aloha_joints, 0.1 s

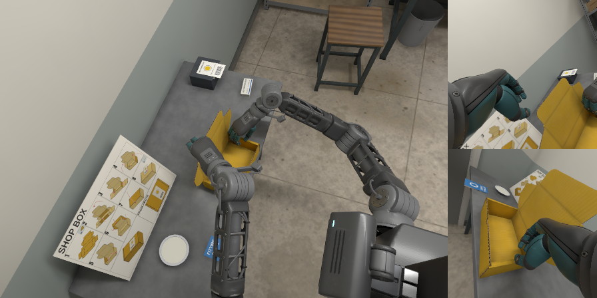R joints 30 56 -4 92 88 -82 -39, 556 -410 884, 11 10 -99, 65 75 14, 17, tips 18 33 122, 21 65 125, 4 65 125, -13 66 122. L joints 104 0 -71 73 57 -63 43, 597 -205 1151, 36 -25 -90, -73 52 -44, 22, tips 15 -28 124, 21 -65 125, 4 -65 125, -12 -65 121. Torso joints 183. Base. Camera 347 133 1973, 22 -40 -89, -94 -34 -8
[1.809, 0.004, -1.235, 1.273, 0.990, -1.103, 0.753, 0.23, 0.015, -0.028, 0.124, 0.021, -0.065, 0.125, 0.004, -0.065, 0.125, -0.012, -0.065, 0.121, 0.519, 0.976, -0.070, 1.612, 1.529, -1.439, -0.678, 0.17, 0.018, 0.033, 0.122, 0.021, 0.065, 0.125, 0.004, 0.065, 0.125, -0.013, 0.066, 0.122, 0.183, 0.000, 0.000, 0.000]

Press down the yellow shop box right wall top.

[1.811, 0.007, -1.234, 1.277, 0.993, -1.106, 0.752, 0.23, 0.015, -0.028, 0.124, 0.021, -0.065, 0.125, 0.004, -0.065, 0.125, -0.012, -0.066, 0.122, 0.490, 0.967, -0.069, 1.611, 1.525, -1.420, -0.694, 0.35, 0.007, 0.016, 0.125, 0.022, 0.064, 0.125, 0.004, 0.065, 0.125, -0.013, 0.066, 0.122, 0.182, 0.000, 0.000, 0.000]
